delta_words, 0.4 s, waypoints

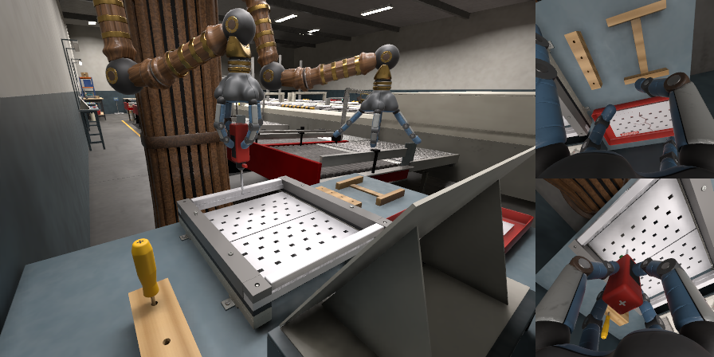R -81 138 714, -4 100 1, 66 3 -75, 35, tips 0 -26 179, 26 5 177, -5 29 178, -29 -3 179. L 400 182 934, 0 100 0, 43 0 90, 54, tips 0 37 178, 143 0 160, 0 -36 179, -140 0 163. Base. Camera 420, 0 33 94, 100 0 0

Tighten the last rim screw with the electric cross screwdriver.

R left 78 near 55 cw 5 close 15t502522487i469498480m503467479r534500479 L right 0 open 1t500500500i504500496m500499500r494500494 B500500500
